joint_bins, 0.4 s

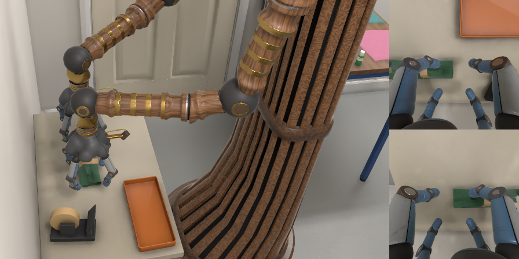R joints 44 24 -88 81 24 -82 -6, 566 -92 67, 0 0 -100, 69 72 0, 102, tips 0 -61 179, 61 0 179, 0 61 179, -61 0 179. L joints -24 5 9 82 -1 -88 -29, 558 109 65, 0 0 -100, -73 69 0, 100, tips 0 60 179, 59 0 179, 0 -59 179, -59 0 179. Torso joints 633. Base. Camera 613 1172 1213, -25 -70 -67, -96 25 10

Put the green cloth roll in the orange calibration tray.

118 128 130 105 130 148 127 143 128 128 128 128 128 128 128 128 128 128 128 128 129 132 127 104 127 148 127 142 128 131 128 131 128 128 128 124 128 124 128 128 128 128 128 128
